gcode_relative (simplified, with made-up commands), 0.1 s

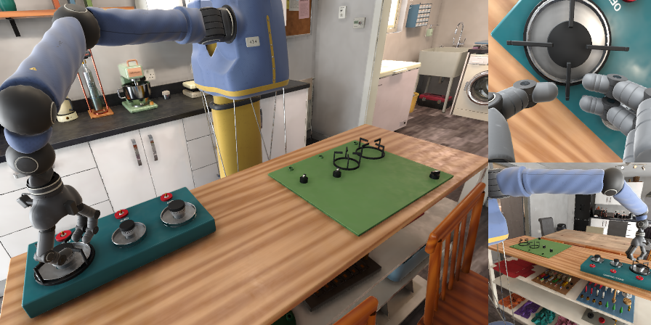R 624 -946 114, -9 -2 -100, -70 71 5, 27, tips 0 -26 158, 15 24 160, -15 24 160. Base. Camera 1282 -838 584, -76 46 -47, 55 83 -7

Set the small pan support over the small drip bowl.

G91 G1 X0.3 Y14.0 Z4.7 A0.4 B-0.9 C0.0 S26.3
